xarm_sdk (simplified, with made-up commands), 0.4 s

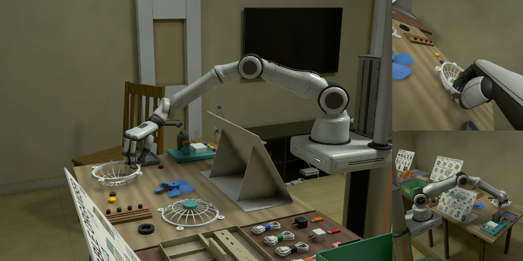R 843 -239 49, 27 13 -96, 85 43 30, 3, tips 21 53 176, 33 78 178, 9 77 178, -14 58 81, -31 59 73. Base. Camera 1097 1403 631, -29 -92 -26, -95 31 -1
arm.set_servo_cartesian([842.6, -238.9, 48.7, 162.8, 0.4, 116.4])
arm.set_gripper_position(17)
arm.move_thumb(21.4, 53.4, 176.3)
arm.move_index(33.5, 77.8, 177.9)
arm.move_middle(9.3, 77.1, 177.9)
arm.move_ring(-14.4, 58.4, 81.1)
arm.move_little(-30.9, 58.7, 73.4)
base.move(0.0, 0.0, 0.0)

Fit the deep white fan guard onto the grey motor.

arm.set_servo_cartesian([782.9, -239.7, 48.2, 163.0, 0.2, 116.8])
arm.set_gripper_position(0)
arm.move_thumb(23.3, 68.2, 171.1)
arm.move_index(31.6, 71.0, 174.9)
arm.move_middle(8.5, 69.4, 174.5)
arm.move_ring(-14.4, 60.4, 79.4)
arm.move_little(-30.9, 59.6, 72.7)
base.move(0.0, 0.2, 0.0)
